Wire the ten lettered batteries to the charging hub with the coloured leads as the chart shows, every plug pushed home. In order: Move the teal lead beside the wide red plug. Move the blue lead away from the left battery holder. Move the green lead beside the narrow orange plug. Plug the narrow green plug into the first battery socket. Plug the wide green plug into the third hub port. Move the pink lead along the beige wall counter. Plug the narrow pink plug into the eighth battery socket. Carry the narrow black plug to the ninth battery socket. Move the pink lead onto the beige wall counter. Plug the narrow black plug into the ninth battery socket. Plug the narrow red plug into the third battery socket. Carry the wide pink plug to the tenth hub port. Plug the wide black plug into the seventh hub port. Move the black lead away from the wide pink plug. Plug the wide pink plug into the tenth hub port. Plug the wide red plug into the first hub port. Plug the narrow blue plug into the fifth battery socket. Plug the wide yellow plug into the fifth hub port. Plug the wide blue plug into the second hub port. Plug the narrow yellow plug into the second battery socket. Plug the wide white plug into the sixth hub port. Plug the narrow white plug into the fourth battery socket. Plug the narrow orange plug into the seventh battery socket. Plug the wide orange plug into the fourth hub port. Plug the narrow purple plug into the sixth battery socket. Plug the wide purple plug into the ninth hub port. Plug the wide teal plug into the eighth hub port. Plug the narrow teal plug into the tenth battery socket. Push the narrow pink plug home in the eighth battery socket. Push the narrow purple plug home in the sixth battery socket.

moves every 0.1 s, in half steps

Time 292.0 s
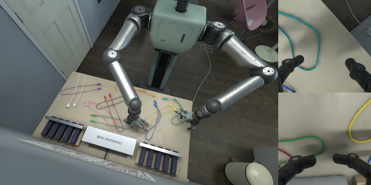C562 R506736308499599489597498478025t500478629i523601630m500520631r477602629e473636377 L600730311489599497542502409073t500546645i523398630m500456647r477398629e665625346

hold
R497498504
hold
hold
hold
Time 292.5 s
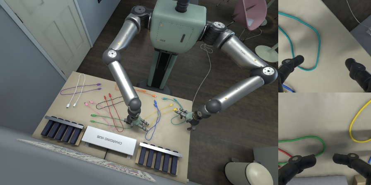C562 R505736308500599489597498478025t500478629i523601630m500520631r477602629e473636377 L600730311489599497542502409073t500546645i523398630m500456647r477398629e665625346

R500514502500496500500t500504500i500501499m500496500
R500530500500490500500t500501499m500498499
R500538500500492500500t500503499i500499500m500495498r500497502e521516493
R498538500500496500500t500502500i500502498m500498500r500501500
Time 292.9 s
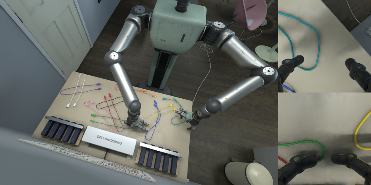C562 R506742308500599490598498482020t500480629i523599632m500517630r477601631e475639376 L600730311489599497542502409073t500546645i523398630m500456647r477398629e665625346

R500528500t500499500i500502498m500499500
R499516504t500502499i500502498m500497499r500500501
Rt500503498i500498502m500493497r500495504
Rt500504499i500494505m500492497r500494505
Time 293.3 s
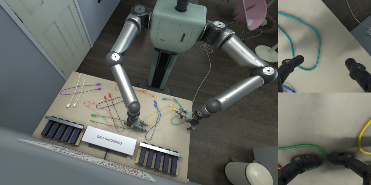C562 R505745307501599490598497483013t500482627i523600631m500513628r477599632e476641376 L600730311489599497542502409073t500546645i523398630m500456647r477398629e664625346

Rt500504499i500492507r500494505
Rt500504500m500496499r500494505
R499506504499498504500t500499502i500503497m500502503r500506495
Rt500502502m500500503
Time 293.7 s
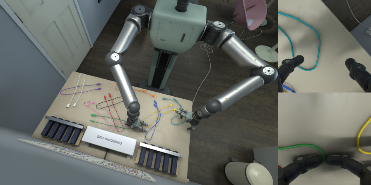C562 R506745307502599489599496484007t500485627i523599632m500509628r477597634e476641376 L600730311489599497542502409073t500546645i523398630m500456647r477398629e664625346

Rt500503502m500499503
Rt500503502m500497501
Rt500504501i500502498m500496501
Rt500504501m500496501
